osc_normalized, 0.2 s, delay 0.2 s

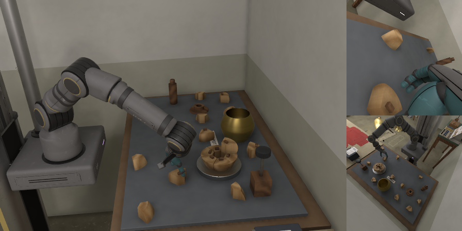R 454 -148 68, 22 11 -97, -36 93 2, 55, tips 13 6 104, 18 73 105, 4 73 105. Base. Camera 427 -1000 694, 2 89 -46, 100 -5 -5

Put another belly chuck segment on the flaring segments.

[0.001, 0.010, -0.063, 0.000, 0.000, 0.000, -0.36, 0.000, 0.000, 0.000, 0.000, 0.000, 0.000, 0.000, 0.000, 0.000, 0.000, 0.000, 0.000]
